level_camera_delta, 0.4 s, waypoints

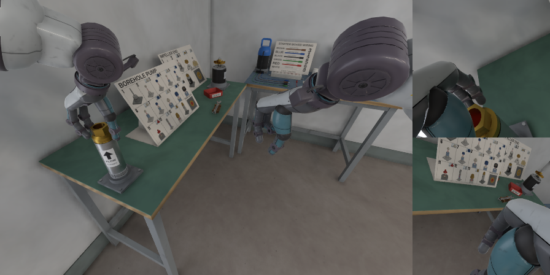R 157 282 354, -1 100 -1, -36 0 93, 16, tips 21 33 153, 23 84 155, 9 54 93. L -310 294 417, 2 100 2, 97 -1 -25, 70, tips 21 -12 153, 33 -103 155, 9 -103 155. Base. Camera 493, 0 60 80, 100 0 0

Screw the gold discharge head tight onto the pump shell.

R499500500500500500499t500500500i500499500m500500500 L499501500497408501481t500488500i500511500m500511500 B500500500
